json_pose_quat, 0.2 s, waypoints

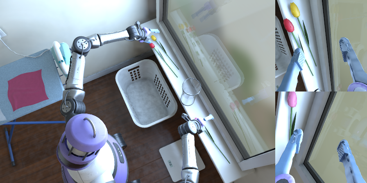R 667 -30 204, 67 11 -73, 72 12 68, 74. L 641 610 204, 67 12 -73, 72 13 68, 74. Camera 275 -249 1578, 8 37 -93, 92 -39 -7
{"right": {"position": [0.667, -0.030, 0.204], "rotation": [0.237, 0.602, 0.709, 0.280], "gripper": 0.074}, "left": {"position": [0.641, 0.610, 0.204], "rotation": [0.234, 0.598, 0.714, 0.280], "gripper": 0.074}}

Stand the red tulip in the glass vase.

{"right": {"position": [0.666, -0.030, 0.185]}, "left": {"position": [0.641, 0.610, 0.184]}}
